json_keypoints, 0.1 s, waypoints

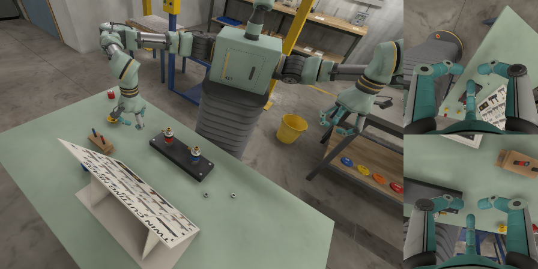R 450 -334 144, 0 1 -100, -56 -83 0, 29, tips 0 -22 132, 19 11 132, -20 11 132. L 344 349 315, 0 -1 -100, 76 65 -1, 29, tips 0 22 133, 19 -11 132, -20 -11 132. Base. Camera 924 16 685, -70 -11 -71, -29 95 13
{"right": {"points": [450.3, -334.8, 263.7, 463.2, -314.0, 143.8, 436.1, -354.2, 143.7], "thumb": [0.0, -22.2, 132.2], "index": [19.1, 11.2, 132.2], "middle": [-19.5, 11.1, 132.3]}, "left": {"points": [344.3, 349.3, 435.0, 362.7, 364.4, 314.9, 325.6, 332.7, 315.1], "thumb": [0.0, 22.3, 132.7], "index": [19.4, -11.1, 132.3], "middle": [-19.7, -11.3, 132.1]}, "base": [0.0, 0.0, 0.000]}

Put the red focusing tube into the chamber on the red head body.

{"right": {"points": [484.8, -411.8, 253.4, 498.6, -391.6, 133.4, 470.9, -431.7, 133.4], "thumb": [0.0, -23.0, 132.2], "index": [19.8, 11.0, 132.2], "middle": [-19.9, 10.8, 132.4]}, "left": {"points": [344.4, 349.1, 435.0, 362.3, 364.7, 314.9, 325.5, 332.8, 315.1], "thumb": [0.0, 22.2, 132.7], "index": [19.5, -11.2, 132.3], "middle": [-19.9, -10.8, 132.2]}, "base": [0.0, -0.1, 0.000]}
